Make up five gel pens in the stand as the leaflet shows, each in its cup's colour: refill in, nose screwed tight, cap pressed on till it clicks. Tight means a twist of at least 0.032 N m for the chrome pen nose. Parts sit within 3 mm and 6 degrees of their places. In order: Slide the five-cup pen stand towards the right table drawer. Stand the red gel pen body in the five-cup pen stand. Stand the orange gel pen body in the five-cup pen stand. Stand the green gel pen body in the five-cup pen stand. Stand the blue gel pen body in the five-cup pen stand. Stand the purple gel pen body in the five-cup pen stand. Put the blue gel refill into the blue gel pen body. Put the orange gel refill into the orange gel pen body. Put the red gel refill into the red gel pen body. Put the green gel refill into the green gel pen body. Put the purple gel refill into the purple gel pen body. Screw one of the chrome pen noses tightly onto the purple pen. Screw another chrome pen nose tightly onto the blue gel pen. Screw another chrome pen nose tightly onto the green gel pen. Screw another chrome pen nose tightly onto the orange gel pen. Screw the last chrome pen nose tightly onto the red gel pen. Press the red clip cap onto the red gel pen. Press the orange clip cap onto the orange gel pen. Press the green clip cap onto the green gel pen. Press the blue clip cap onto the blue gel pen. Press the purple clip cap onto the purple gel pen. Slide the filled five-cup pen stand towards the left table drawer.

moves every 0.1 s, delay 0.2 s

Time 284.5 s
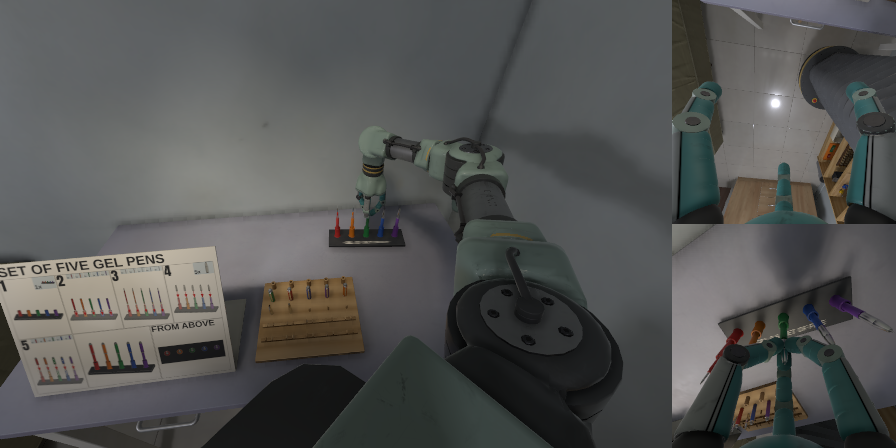C542 R527637416501600500575499434003t500491646i508505646m491505646e564565357 L393574243499600500572501570142t500582647i571459647m429459647e370534179 E455542

Rt498514492
Rt498514492
Rt498514492
R500500498t498514492
R500503499500501500500t498514492
R500503499500519500500t498514492
R500502499500544500500t498514492
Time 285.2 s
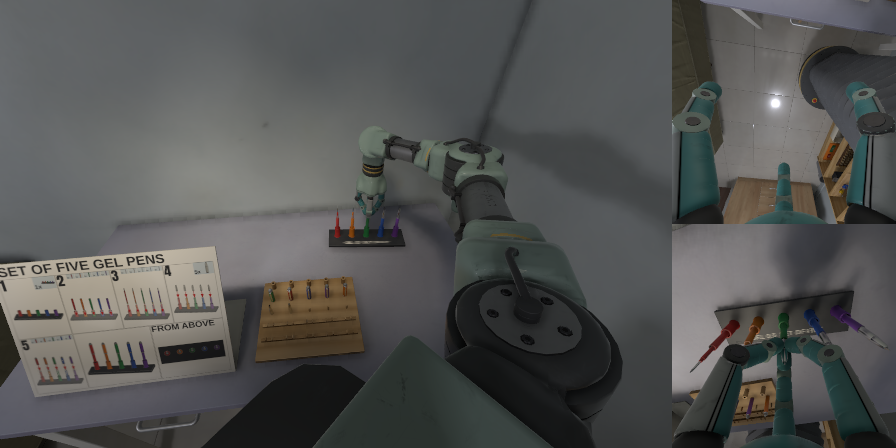C542 R527638416501600500579499439003t500491646i508505646m491505646e564565357 L393574243499600500572501570142t500582647i571459647m429459647e370534179 E455542

R501501498500564500500t498514492
R501501498500574500500t498514492
R501501498500577500500t498514492e497495501
R501501498500578500500t498514492
R501501498500578500500t498514492
